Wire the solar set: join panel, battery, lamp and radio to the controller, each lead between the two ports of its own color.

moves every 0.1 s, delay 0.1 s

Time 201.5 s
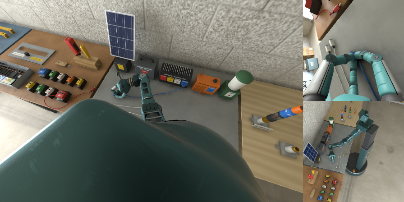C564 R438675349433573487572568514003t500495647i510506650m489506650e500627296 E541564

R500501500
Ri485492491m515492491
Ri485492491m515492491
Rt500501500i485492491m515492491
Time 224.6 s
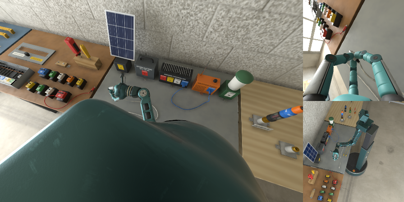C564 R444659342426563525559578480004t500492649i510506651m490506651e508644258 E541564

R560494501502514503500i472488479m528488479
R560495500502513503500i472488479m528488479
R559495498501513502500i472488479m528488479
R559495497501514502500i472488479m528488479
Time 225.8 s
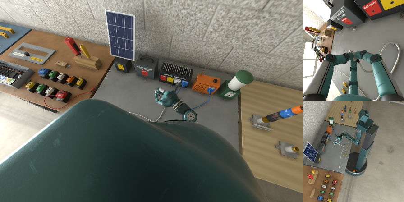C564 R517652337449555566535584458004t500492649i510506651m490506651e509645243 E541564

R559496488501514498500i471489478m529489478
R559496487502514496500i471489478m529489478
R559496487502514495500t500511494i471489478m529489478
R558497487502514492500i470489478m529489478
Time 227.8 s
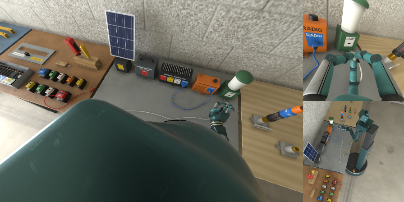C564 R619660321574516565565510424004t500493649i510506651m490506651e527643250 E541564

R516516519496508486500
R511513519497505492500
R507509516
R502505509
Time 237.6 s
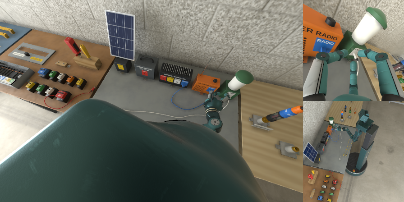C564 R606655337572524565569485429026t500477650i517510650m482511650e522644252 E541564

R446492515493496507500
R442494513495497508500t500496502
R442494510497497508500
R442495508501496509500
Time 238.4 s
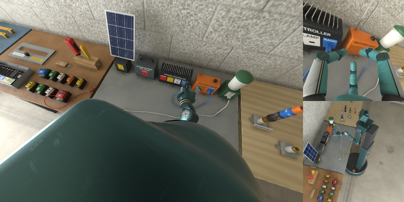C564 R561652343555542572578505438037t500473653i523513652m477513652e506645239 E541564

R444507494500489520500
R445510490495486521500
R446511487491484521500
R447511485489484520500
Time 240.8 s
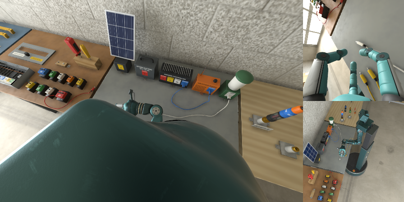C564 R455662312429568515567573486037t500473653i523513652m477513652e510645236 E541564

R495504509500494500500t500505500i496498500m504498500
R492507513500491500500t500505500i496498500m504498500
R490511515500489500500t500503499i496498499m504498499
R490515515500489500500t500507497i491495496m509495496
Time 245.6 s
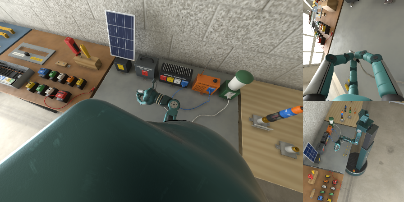C564 R486658339434560545550580467004t500492649i510506651m490506651e510645246 E541564

R548496517501523501500i473488480m527488480
R542497515501520501500i472488480m528488480
R535497512500517500500i472488480m528489480
R527498509500513500500t500513493i472489480m528489480
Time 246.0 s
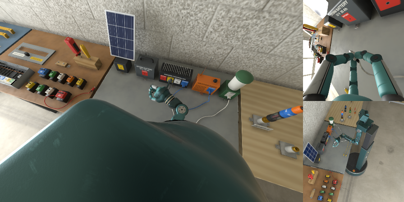C564 R505656346449558563537581454004t500492649i510506651m490506651e510645244 E541564

R520499507500509500500i472489480m528489480
R511500504500505500500i472489480m528489480
Ri472489479m528489479
R500500500t500512492i472489479m528489479
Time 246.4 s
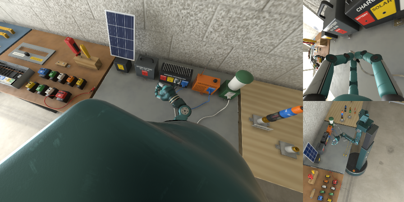C564 R513656349456559568531581450004t500492650i510506651m490506651e510645245 E541564

Ri472489479m528489479
Rt500512493i472489479m528489479
R501500500i471489479m528489479 B499500501
R502500501i471489479m529489479 B499500502
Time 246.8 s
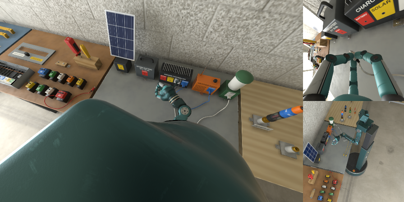C564 R513656349456559568531581450004t500492649i510506650m490506651e510645244 E541564

R504500502500501500500i471489479m529489479 B498500504
R505500502i471489479m529489479 B497500506
R506500503i471489479m529489479 B495500508
R508499503500501500500t500511494i471489479m529489479 B494500509
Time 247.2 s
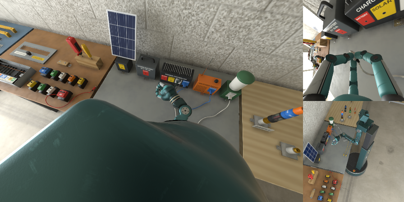C564 R514656349457559568531581450004t500492649i510506650m490506651e510645245 E541564

R511499504500502500500i471489478m529489478 B493500510
R513500504500502500500i471489478m529489478 B492500511
R515500505500502500500i471489478m529489478 B492500513
R517500505500503499500i471489478m529489478 B491500514
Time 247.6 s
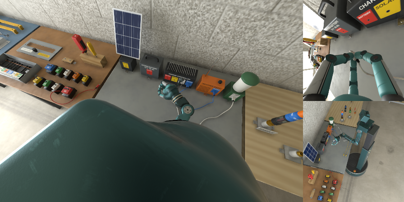C564 R519656351458559569530581449004t500492650i510506650m490506651e512645248 E541564

R518500505500503499500i471489478m529489478 B490500516
R519500505500503500500i470489478m530489478 B489500518
R521499505500503500500i470489478m530489478 B489500519
R523500506500504500500i470489478m530489478 B488500520
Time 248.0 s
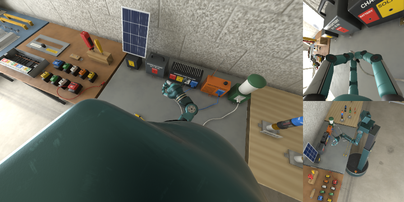C564 R528656354461559571528581448004t500492650i510506650m490506651e515645251 E541564

R524500506500504500500t500510494i470489478m530489478 B487500521
R525500505500504500500i470489478m530489478 B486500522
R527499504500504500500i470489478m530489478 B486500523
R528500504500505500500i470489477m530489477 B486500524
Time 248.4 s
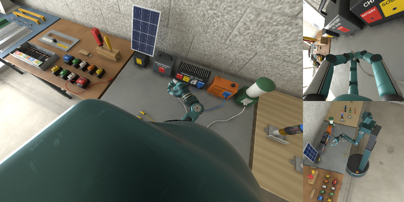C564 R537656356465559573525581447004t500492650i510506650m490506651e518644255 E541564

R528500504500505500500i470489477m530489477 B486500525
R529500504500505499500i470489477m530489477 B486500526
R530500503500505499500i470489477m530489477 B485500526
R532500502500505500500t500510495i470490477m530489477 B485500526
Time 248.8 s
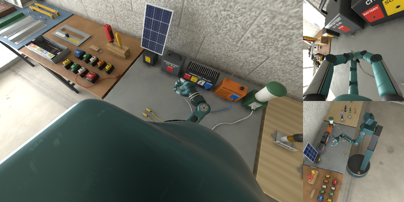C564 R549656357470559575522581446004t500492649i510506650m490506650e523643258 E541564

R531500501500505500500i470490477m530489477 B485500526
R531499500500505500500i470490478m530490478 B485500526
R532500500500506500500i470490478m530490478 B485500527
R532500500500506500500t500509495i470490478m530490477 B485500526
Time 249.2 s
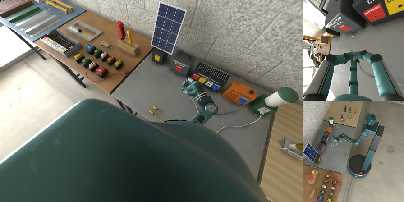C564 R562656358475558577518581444004t500492650i510506650m490506651e529641261 E541564

R531500499500505499500i470490478m531490477 B486500525
R531500498500505499500i470490478m531490477 B486500524
R530500497500505500500i470490478m530490478 B487500524
R529500496500505500500i470490478m530490478 B487500523
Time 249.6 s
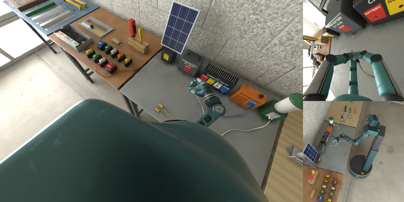C564 R575656358481558579514581443004t500492650i510506650m490506650e535639263 E541564

R528500496499505500500i470490477m530490477 B487500523
R527500496499505500500i470490477m531490477 B488500521
R525500495500504500500i470490477m531490477 B489500520
R525500495500504500500i470491478m530490478 B490500518
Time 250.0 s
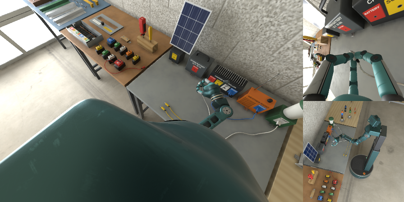C564 R586656356486559580510581442004t500492650i510506650m490506650e541637264 E541564

R523500495500504500500i470491478m530490478 B490500518
R521500495500504500500i469490477m531490477 B491500516
R519500494500504500500i469490477m531490477 B492500514
R518500494500503500500t500508496i470491478m531490478 B493500512
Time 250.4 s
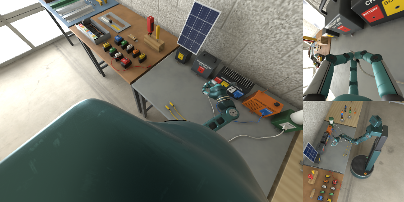C564 R596656354490559581506581442004t500492650i510506650m490506650e545635264 E541564

R516500494500503499500i470491478m530491478 B494500511
R514500495500503500500i469491478m531491478 B495500510
R511500496i469491477m531490477 B496500508
R510500496500502500500i469491477m531491477 B497500506
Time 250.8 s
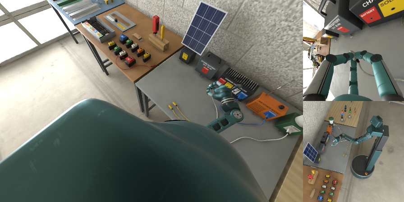C564 R602656352494558581504581442004t500492650i510506650m490506650e548633264 E541564

R508500496i470491478m531491478
R507500495500502500500i470491478m531491478
R507500494i469491478m531491478 B500500501
R505501493i469491477m531491477 B501500502
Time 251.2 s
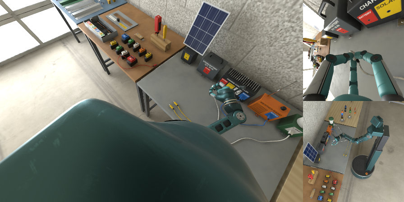C564 R605656350496558581503581442004t500492650i510506650m490506650e549633263 E541564

R502500494500501500500i469491477m531491477 B502500504
R500500495i469491478m531491478 B504500506
R499500494t500507496i469491478m531491478 B505500507
R500500493500501500500i469491478m531491477 B506500508
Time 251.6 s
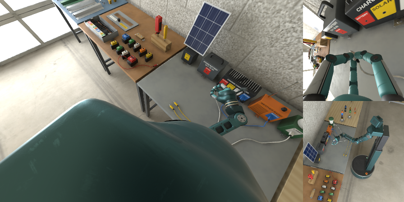C564 R606656347497558581502581442004t500492650i510506650m490506650e549634263 E541564

R501500490i469491477m531491477 B507500510
R501500488500502500500i469492478m531491478 B508500512
R501500486i469492478m531491478 B509500513
R501500485500502500500i469492478m531491478 B510500514
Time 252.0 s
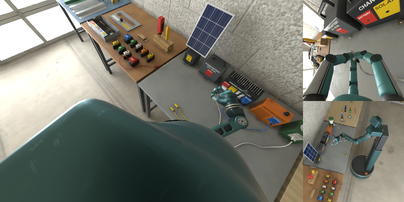C564 R606656342498558581501581442004t500492650i510506650m490506650e547635260 E541564

R502500483500502500500i469492478m531491478 B511500515
R502501481500503500500i469492478m531491478 B512500517
R502500480500503500500i469492478m531491478 B512500518
R502500478500503500500t500507497i469492478m531491478 B513500519
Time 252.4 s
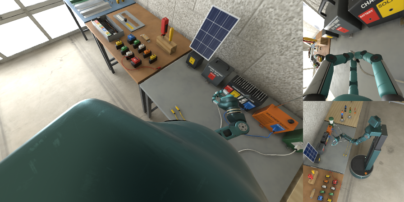C564 R607656335501558581499581442004t500492650i510506650m490506650e544637257 E541564

R502500476500503500500i469492478m531491478 B514500519
R502499474500503500500i469492478m531492478 B515500521
R503500474499504500500i469492477m531492477 B516500522
R503500473499504500500i469492477m531492477 B516500523
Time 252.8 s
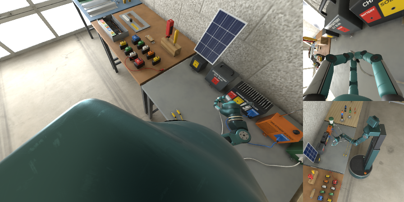C564 R608656325505558581497581442004t500491650i510506650m490506650e541639253 E541564

R502501472500504500500i469492477m531492477 B517500523
R502500470500504500500i469492478m531492478 B517500524
R501500469500504500500i469492478m531492478 B518500524
R501500469500504500500t500506497i469492478m531492478 B518500525
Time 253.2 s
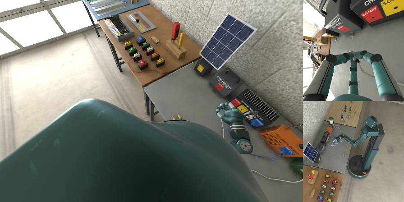C564 R609656313510559580493581442004t500491650i510506650m490506650e537641248 E541564

R501500469500505500500i469492478m531492478 B518500526
R501500468500505500500i469492478m531492478 B518500526
R500500468500505500500i469492478m531492478 B518500526
R499500467500505501500i469493478m531492478 B519500526
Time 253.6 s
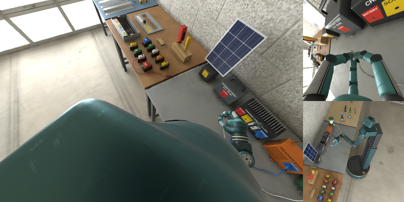C564 R610656298516558580489581443004t500491650i510506650m490506650e533642244 E541564

R499500467500504500500i469493478m531492478 B518500526
R499500467500504500500i469492478m531492478 B518500526
R498500467500505500500i469492478m531492478 B518500526
R497500468500505500500i469492478m531492478 B518500525
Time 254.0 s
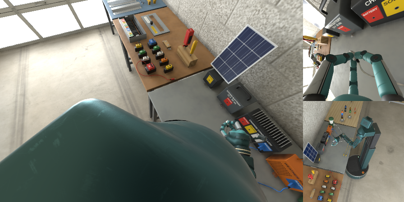C564 R610656286521558579485581444004t500491650i510506650m490506650e530643242 E541564

R497500469499505500500i469492478m531492478 B517500525
R497500469499504500500i469492478m531493478 B517500525
R497500470500504500500i469492478m531493478 B517500524
R497500471500505500500i469492478m531492478 B516500523
